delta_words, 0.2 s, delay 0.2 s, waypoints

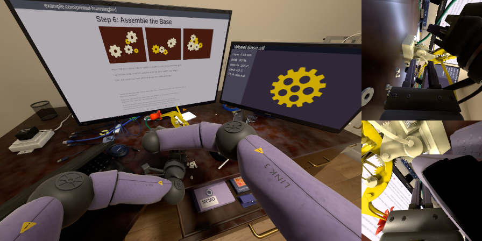R -76 347 407, 3 54 84, -33 80 -50, 4. L -20 362 338, 0 12 99, 1 -99 12, 24. Head -15 34. Camera 422, 0 57 82, 100 0 0

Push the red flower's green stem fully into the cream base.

R right 0 tipaway 0 open 12 L right 0 tipaway 0 close 3
